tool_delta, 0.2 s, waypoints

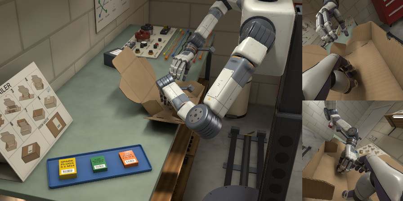R 151 758 1655, -24 88 -40, -45 -47 -76, 67, tips 15 6 124, 21 88 126, 4 88 125, -12 87 122, -27 91 108. L 101 844 1538, 2 98 19, -12 19 -97, 10, tips 16 -35 124, 21 -60 126, 4 -60 125, -13 -61 122, -27 -62 109. Base. Camera 1704, 1 47 88, 100 -1 0

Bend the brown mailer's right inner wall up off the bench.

R509470485493494509501t500500500i500500500m500501500r500502500l500500500 L501501512500500500510t498510502i500500500m500500500r500500500l500500500 B500500500
